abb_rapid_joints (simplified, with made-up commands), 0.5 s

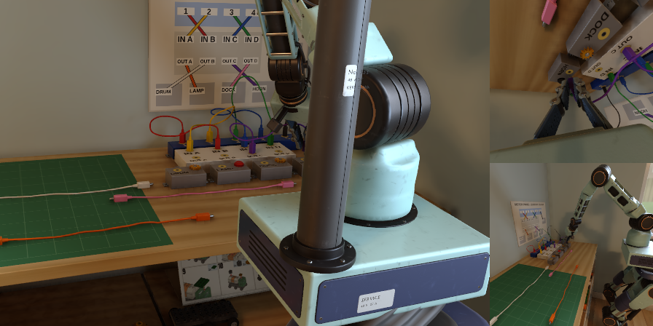R joints -20 44 -37 115 32 -4 11, 590 -204 85, 45 -46 -77, 71 70 0, 12. Torso joints 350. Base. Camera -597 453 501, 87 -37 -34, -37 -93 6
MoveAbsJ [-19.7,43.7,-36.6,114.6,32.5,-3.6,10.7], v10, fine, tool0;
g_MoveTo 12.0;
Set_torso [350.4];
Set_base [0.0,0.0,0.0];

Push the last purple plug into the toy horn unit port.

MoveAbsJ [-19.1,44.0,-36.0,114.3,32.4,-3.9,10.7], v10, fine, tool0;
g_MoveTo 6.9;
